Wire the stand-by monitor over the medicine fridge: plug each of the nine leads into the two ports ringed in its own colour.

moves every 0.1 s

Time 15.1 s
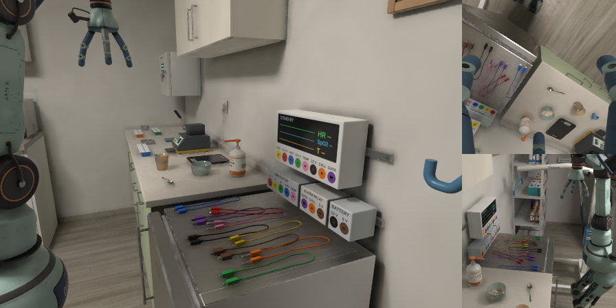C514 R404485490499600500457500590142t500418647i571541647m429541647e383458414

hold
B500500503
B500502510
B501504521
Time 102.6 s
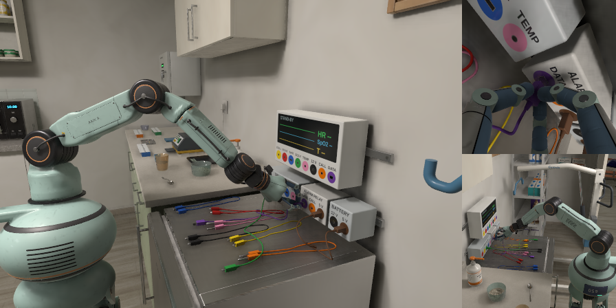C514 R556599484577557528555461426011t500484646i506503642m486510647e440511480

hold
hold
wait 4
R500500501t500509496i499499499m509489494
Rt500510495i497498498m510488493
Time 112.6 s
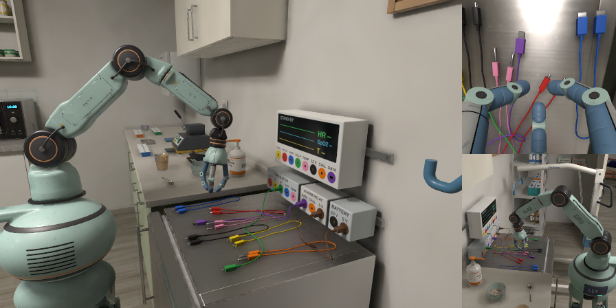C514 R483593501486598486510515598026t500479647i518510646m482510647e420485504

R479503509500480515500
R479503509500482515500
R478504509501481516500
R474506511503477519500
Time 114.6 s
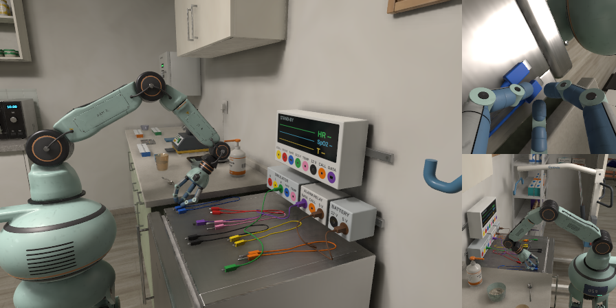C514 R451612515439574472430467563016t500483645i514508644m487508644e429504518

R501503498t500502500i497498499m504498499
R501505499t500497502i505503503m495503503
R500509501t500503501i499500502m499500503
Rt500502501m497499503
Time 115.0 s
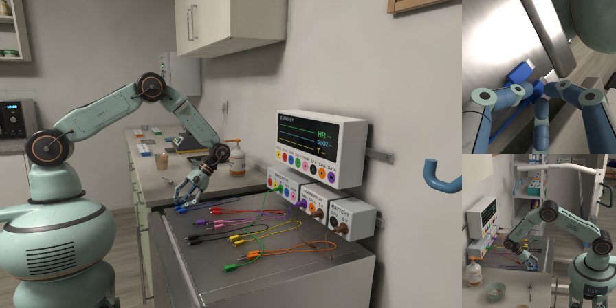C514 R451614515440575473430468564013t500483646i515508646m494509643e430505518

R500506500t500499501i499500501m493499504
Rt500504498i494497497m496496501
Rt500510494i488493492m501492497
Rt500514493i484490489m505490495
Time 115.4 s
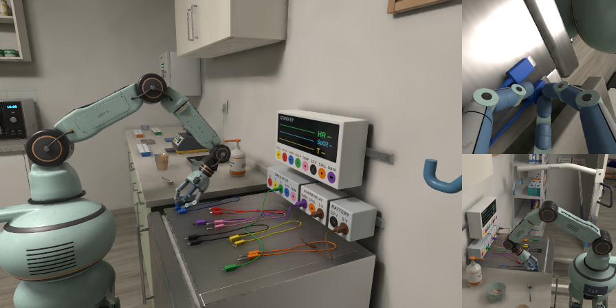C514 R451615515440575473430468564010t500484646i512507646m498509641e430506518

R499501500t500513493
R499495500t500511495m504491497
R499488501i487497493
R499483500t500507497m506494497
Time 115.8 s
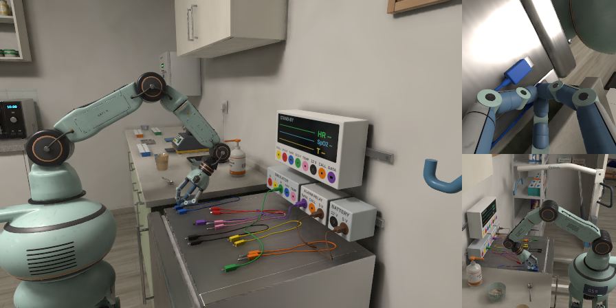C514 R451613515440575473430468564000t500491643i509500642m498504640e429504518

R500483500i487497493
R500490500t500496502i500505502m493501505
R500497500t500502499i493501498m499497501
Rt500497502i500505502m494501504
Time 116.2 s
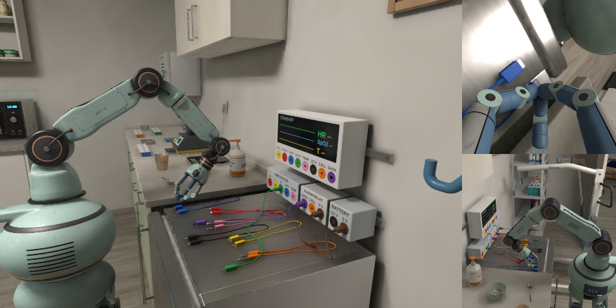C514 R451608515440575473430468564001t500490644i509502644m495504643e428501518

Rt500504499i494499498m504497498
Rt500496502i504504503m494503503
Rt500497502
hold
Rt500495501i505504501m494503501
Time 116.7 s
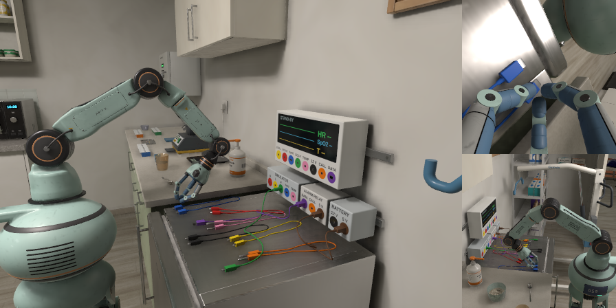C514 R451608515440575473430468564009t500487646i511506646m490506646e428501518

R501501498499499501500t500492501i507505501m492504501
R502501497499498503500t500493500
R503502496499497504500
R503502495498496504500i502501500
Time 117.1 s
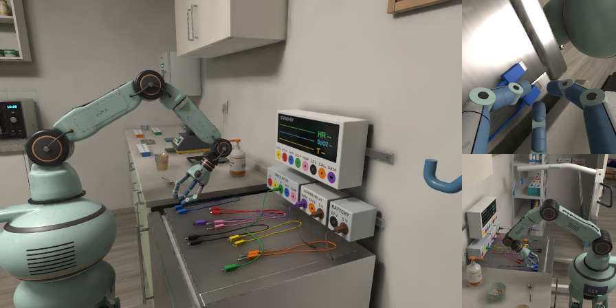C514 R452608514438573470430466563024t500480647i517510647m482510647e429504518

R503502496498496504500t500499500
R502502496498497504500
R502502497499498503500
hold
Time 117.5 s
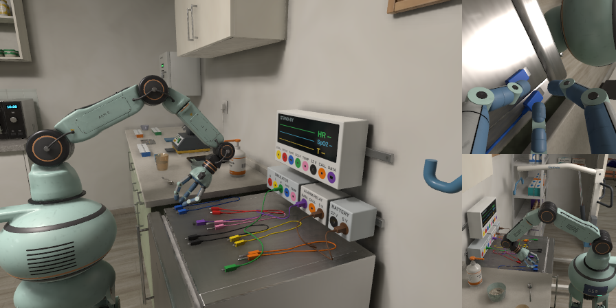C514 R453609512436569466429464560026t500479647i518511647m482510647e431508518

hold
hold
R495500503505503492500i501500500m500501500
R490501505510507484500t500499500m499501500
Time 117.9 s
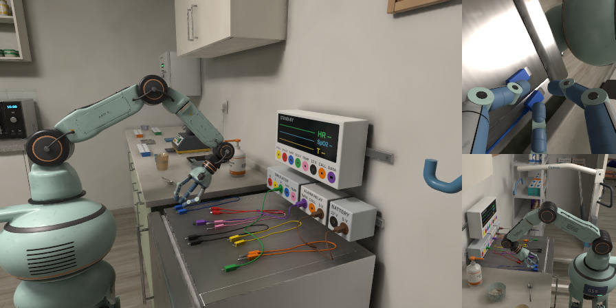C514 R453609512436569466429464560026t500479647i518511647m482510647e430505518

R487502506513508481500
R489506506512507483500
R494510503507504490500
R499512500
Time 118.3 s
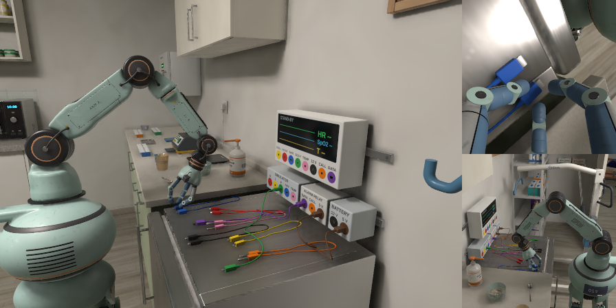C514 R448612515454587485427472562028t500478647i519511647m481511647e422492514

R502508497
R504502494
R505500491
R505499492
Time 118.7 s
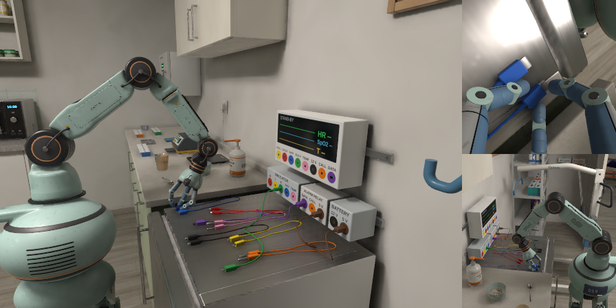C514 R450614513455588486427472562028t500478647i519511647m481511647e423493513

R503495497497499502500
R501491501493497506500t500501500m501499500
R503489501491496511500
R507491499490497515500
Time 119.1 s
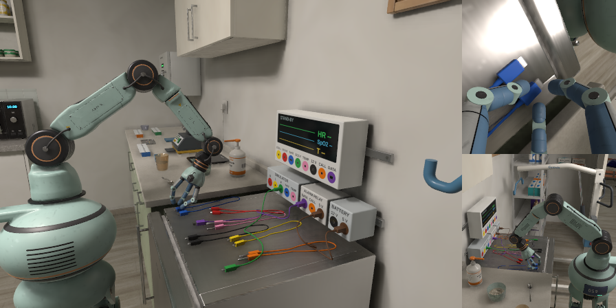C514 R451611512448582477427471562027t500479647i519511647m481511647e425496515

R509494497491498516500
R508497496494500513500
R504499497496500508500
hold
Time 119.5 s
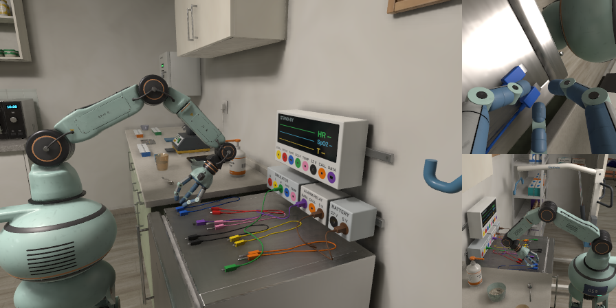C514 R453609510434569469432464564026t500479646i519511647m482510647e432507516

hold
hold
hold
R498506505501496500500t500498500i501501500m499501500
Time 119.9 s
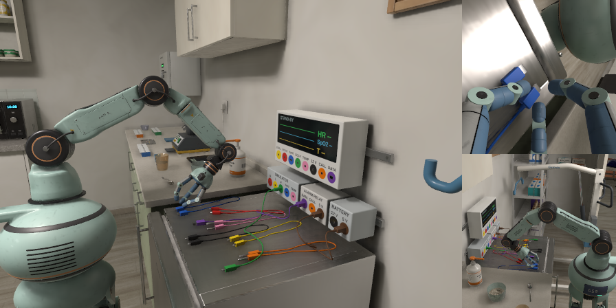C514 R453609510434568468432464564026t500479646i519511647m482510647e432508516

R496511510501493500500
R496513508500495500500
R499513503t500505500i495497500m505497500
R501510500t500505500
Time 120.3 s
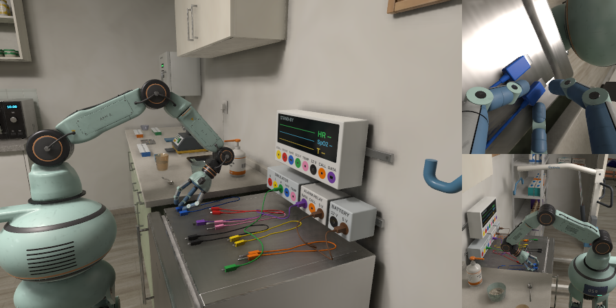C514 R452614513436568465428463559025t500480647i518510647m483510647e432511520

R501505501t500505500
Rt500499500i497498499m502499499
R500501501t500504498i493496496m508494495
Rt500510495i487492492m515490491
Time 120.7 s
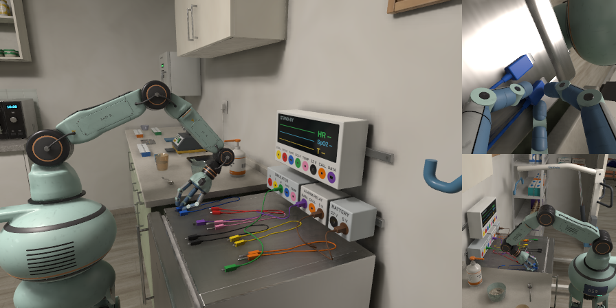C514 R452615513436568465428464559016t500483646i512507645m486509646e433512520

R500500500t500514493i483490489m519488488
R500493500t500512495i490494494m513489492
R500486500t500509496i498499500m508489494
R500483500i501501502m508488494
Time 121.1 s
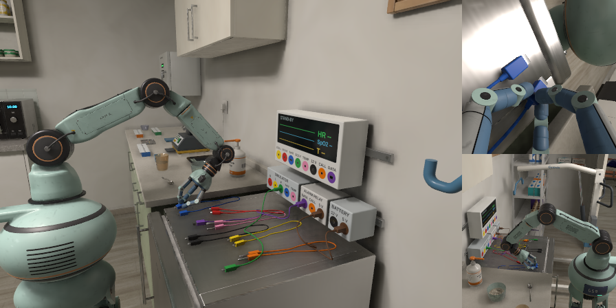C514 R452611513436568465428463559008t500484646i504502640m489510646e432510520

R500484499m509487494
R500490500
R500497500i499500499m508486493
R500500500500500501500
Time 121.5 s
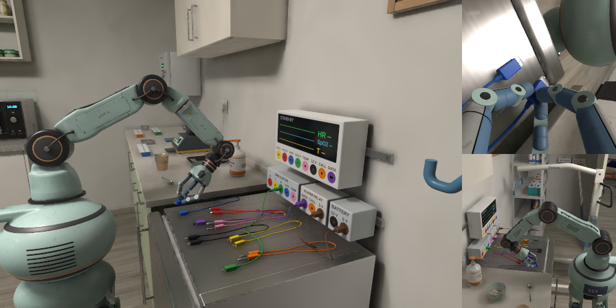C514 R452608513436568465428463559009t500483646i505502642m488509646e431507519

hold
hold
R501486500497504495500
R502473499494510488500t500510495i500501500m507486493
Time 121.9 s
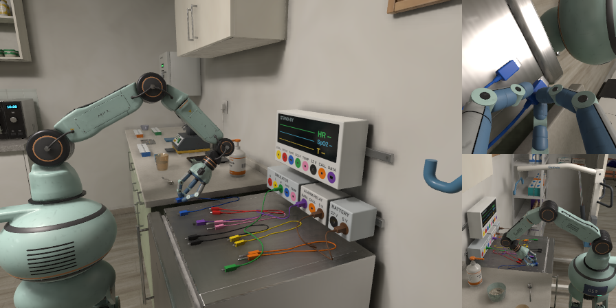C514 R453604513438570466429469563009t500483646i504502641m488509646e430505519

R509472498492516482500
R517479498491521478500
R524485498491524477500t500512494i497498498m509486492
R526489497491525477500t500513494i496497497m511484491
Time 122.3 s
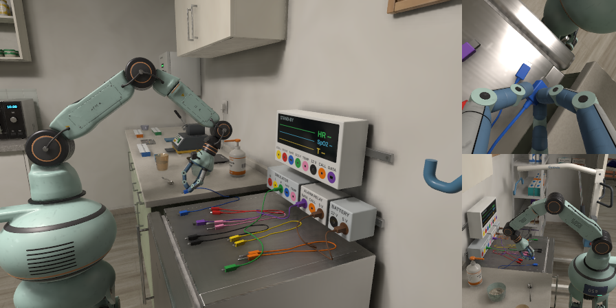C514 R461596512453584473448499586008t500483646i503502640m487509646e423493514

R525492497493526478500t500514493i494496496m512483490
R524494497495526479500m513482489
R521495498496522483500i497498498
R518496499498518486500i498499499
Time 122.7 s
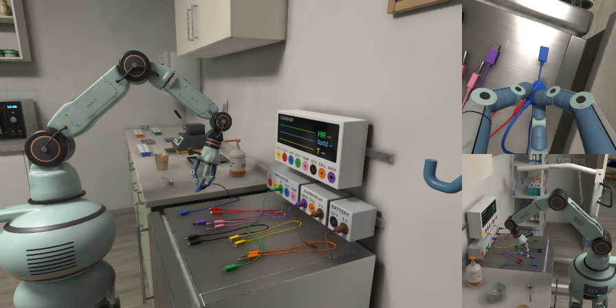C514 R471594511468592479481515597007t500483646i501501639m487508646e420488511

R518497498499519486500t500512495i501501501m511484491
R520497497500522485500t500510496i504502503m509486493
R523497497501526483500t500511495
R525497498502529482500i501500500m509487493
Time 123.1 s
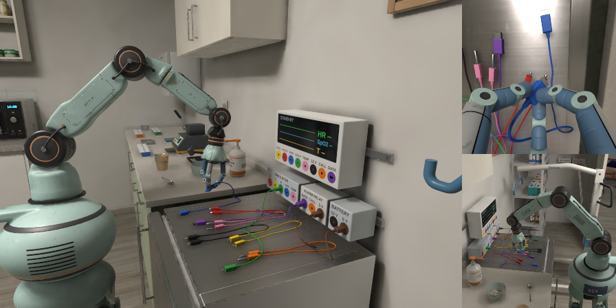C514 R482593511487598488524515596009t500483646i504502641m486508646e418485508

R526497497503530483500t500510495i501500500m508489494
R526498497505530483500t500511495i498499499m509488493
R526499497507530484500t500512494i497498498m511486491
R526499497509530485500t500513493i495497497m513485490
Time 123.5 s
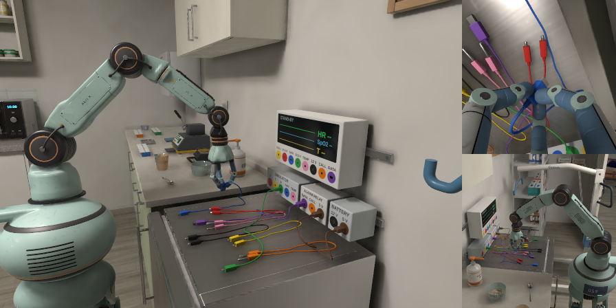C514 R494592510508600498566497575008t500483646i502501640m487508646e417483504

R525500497510530485500t500515493i495497496m514484489
R525500497512530486500i496498497
R525501498514530487500t500514493i497498498
R525502497515529488500i498499499m514483489
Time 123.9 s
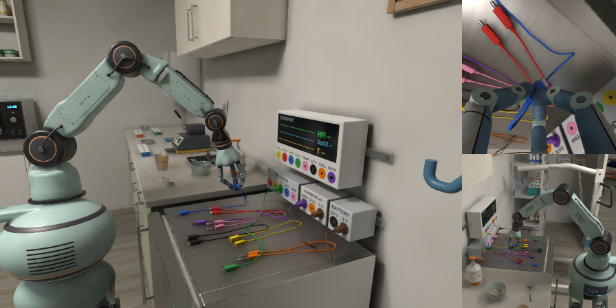C514 R506592509529595507589471535006t500483646i501500639m487508646e417482501

R522502498513525490500
R519502498513521492500
R517502499513519493500
R517502499513519493500t500512494i501501501m511485491
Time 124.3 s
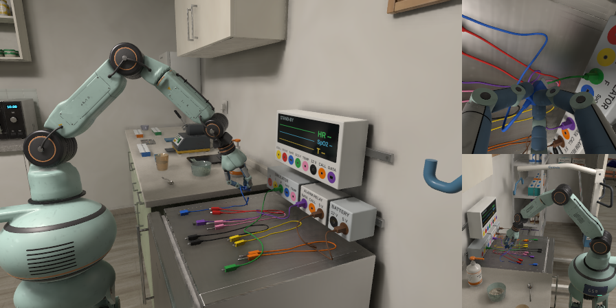C514 R513593508541590513591458502006t500483646i501500639m487508646e419483499

R518502499515519493500t500514493i499500500m513483489
R519502499516518493500i499499500m514483489
R519502498516517494500t500515492
R517502498515515495500
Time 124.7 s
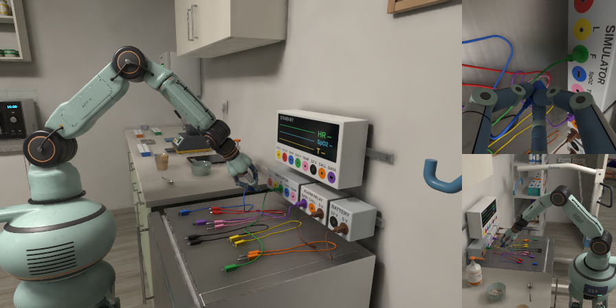C514 R523594507555581520581454464006t500484646i501501639m486508646e422486497

R517502499514514495500t500512494i502501501m511484491
R517502500515514495500t500510495i504502502m510485492
R518503501516514495500i504502503m509486493
R521503501517514494500t500511495i500500501m509487493
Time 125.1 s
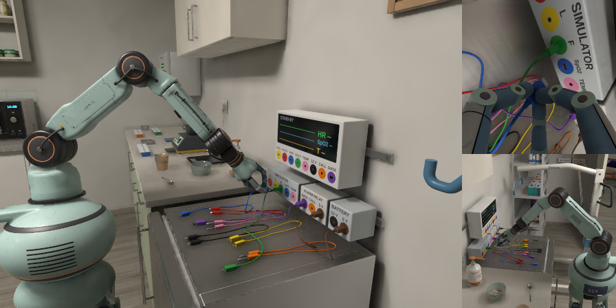C514 R529595507564573523569459441009t500483646i504502641m486508646e426490496

R524506501516512494500t500513493i497498498m511486491
R526508502514509494500t500514493i495497496m513484490
R522509503510505495500t500515492i494497495m514483488
R516508502505503497500i497499498
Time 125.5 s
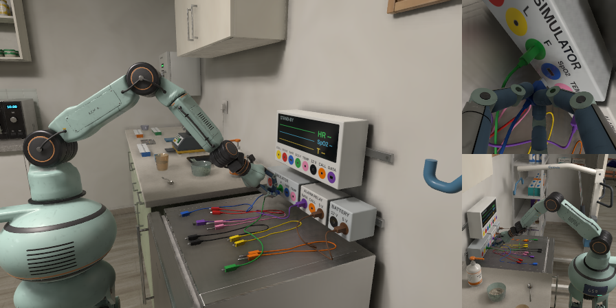C514 R541598508573563528557468424006t500484645i501500639m486508646e432498495

R509504501t500512494i501501501m512484491
Rt500510496i504503504m509486493
Rt500510495i504503503
Rt500511495i501500501m510487493
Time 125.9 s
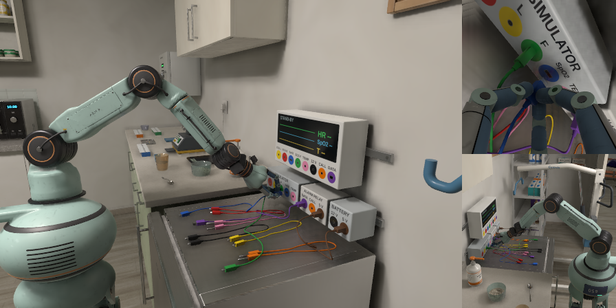C514 R542599508574562528556468424009t500483646i504503642m486508646e434500495

Rt500507497i503501501m506492496
Ri503501501
R501500500
R503500501499498499500
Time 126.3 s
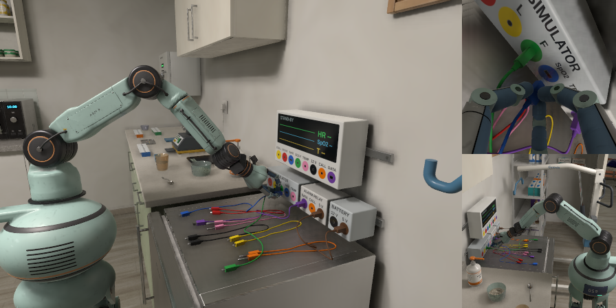C514 R542599509574562528556467424011t500483646i507504642m486509647e434500495

R505500502498497498500
R506500503497497498500
R506500503497497499500
R504501502
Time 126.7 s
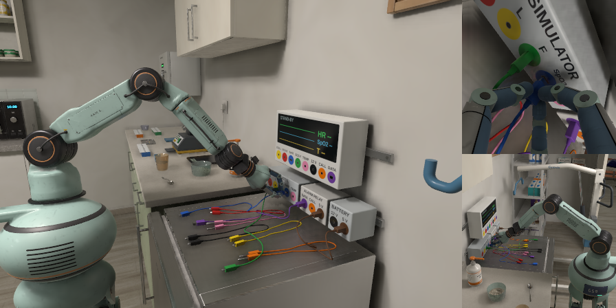C514 R545599510573561529559463428012t500483646i507504643m486509647e435502495

R503502500
R503502500
R503502500
hold
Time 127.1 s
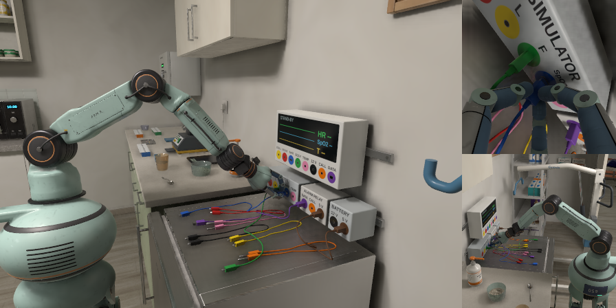C514 R546600510573561529559463428012t500483646i507504643m486509647e436503495

R502499501500500499500t500508496i499500499m507490495
R502499502501499497500t500509496i497498499m509489494
R501500501502500495500t500511495i495497497m511488492
Rt500512495i494497497m513487491
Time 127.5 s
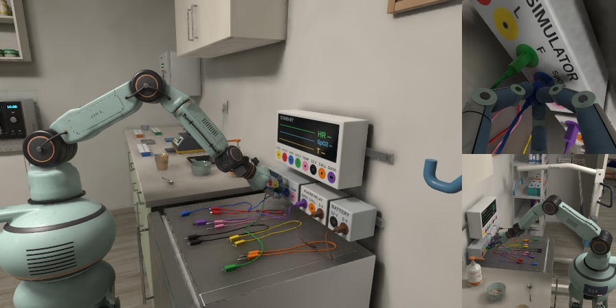C514 R546600510576558530557462427009t500483646i504502641m486508646e436504495

R502500500500500498500t500513494i494497496m514486490
Rt500514493i495497497m516485489
hold
hold
R501500501t500519490i492495494m521482484
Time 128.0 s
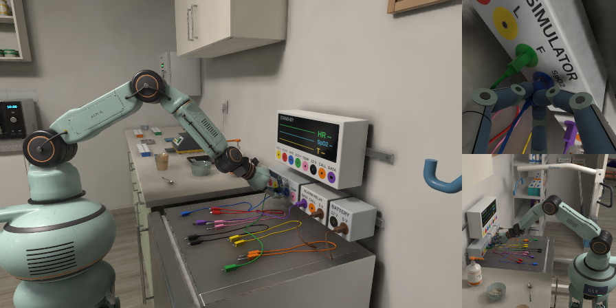C514 R546599510576557530557461428006t500484646i501500639m486508646e436504495

R500500500t500520489i491495493m522481483
hold
R501501500t500518491i494497496m520482485
R502501501t500515492i498498499m516484488
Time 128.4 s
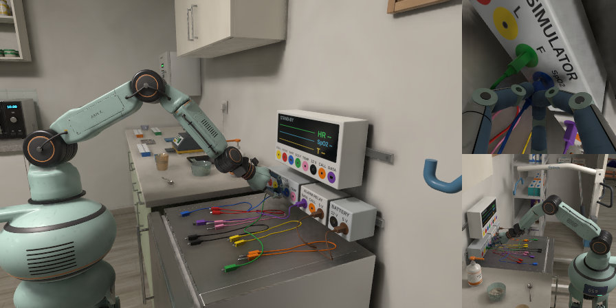C514 R546600510577557530557461428006t500484646i500500638m486508646e436504495

R504501502
R506501502t500517491i496497497m519482486
R506501502t500519489i494496495m522481483
R507501503t500521488i493496495m523481482
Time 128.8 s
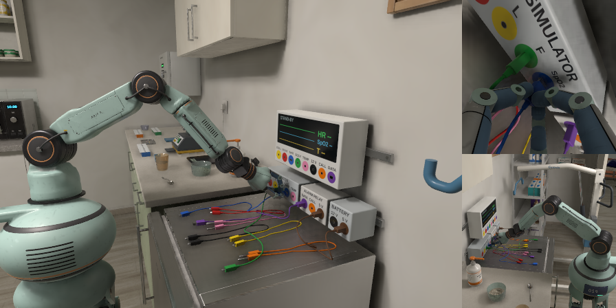C514 R546600510576557530557461428006t500483646i499499638m486507646e436504495

R509501504
R510501504t500520489i494497497
R510501504i493496495m526486482
hold
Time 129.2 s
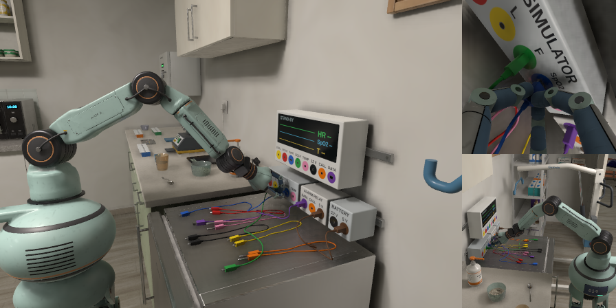C514 R547600510576558530557461428007t500483645i499499637m486507646e437505495

hold
R509501504501500499500
hold
hold
R504501502t500518491i495497498m523487485
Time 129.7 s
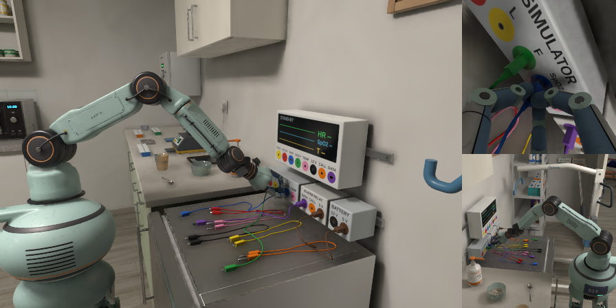C514 R548600510576558530557462428007t500484645i498499636m487508646e437505495

R501500500t500513494i497499499m517490490
R501500500t500504498i499499499m506496497
Rt500499500i500500499m499500500
Rt500497500i502501500m497501500
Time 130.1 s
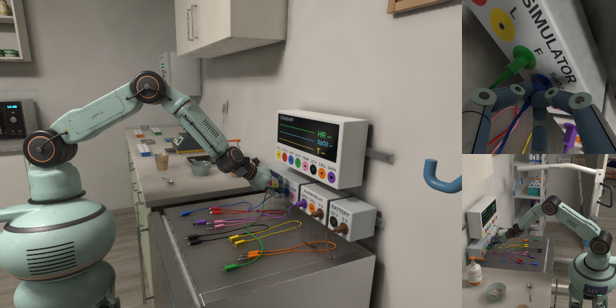C514 R547599510577557530557461427008t500482646i499499637m486509646e436505495

Rt500496500i503502500m497501500
hold
hold
Rt500500501i509505505m498501500
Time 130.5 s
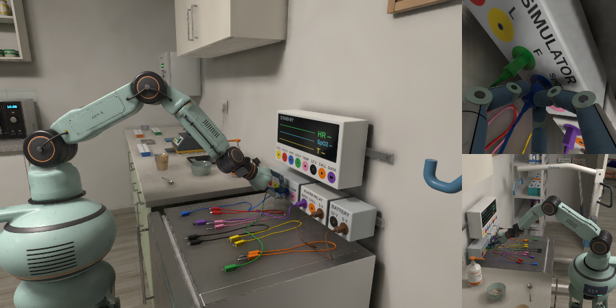C514 R548600510577557530557461427012t500479646i502501637m483510646e437505495

R498501499i513507507m498501500
R492502497499499499500t500499501i514508508m498501500
R486502496499498497500i511506505
R490501497i507504503
